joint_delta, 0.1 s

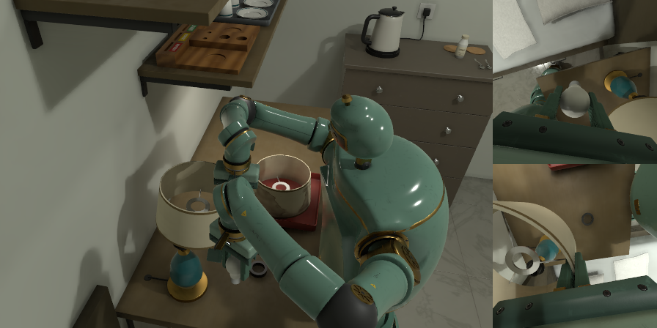R joints 116 15 -73 101 -123 135 -38, 415 -21 314, 1 0 -100, -98 20 0, 3. L joints 147 45 -111 112 160 -111 144, 427 203 325, 0 0 -100, 72 -69 0, 43. Torso joints 250. Base. Camera 450 787 1083, -6 -78 -62, -100 6 1

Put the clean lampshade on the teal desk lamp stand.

R501455456384520470376497 L500500500500501500500493 B500500500
